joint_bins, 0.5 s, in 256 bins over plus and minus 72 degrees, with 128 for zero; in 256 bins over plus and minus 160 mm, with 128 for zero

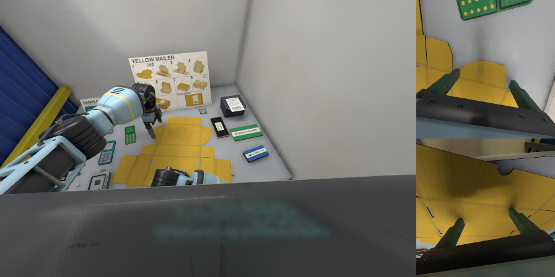R joints 35 -7 -73 97 5 -97 57, 308 137 868, 40 14 -90, -33 94 0, 99. L joints 77 16 -75 37 -108 84 105, 591 244 884, -7 2 -100, 99 -10 -7, 110. Torso joints 519. Base. Camera 83 -5 1436, 61 -3 -79, -5 -100 0

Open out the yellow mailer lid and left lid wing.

126 127 126 130 126 126 130 230 126 135 128 141 128 129 134 255 128 128 128 128
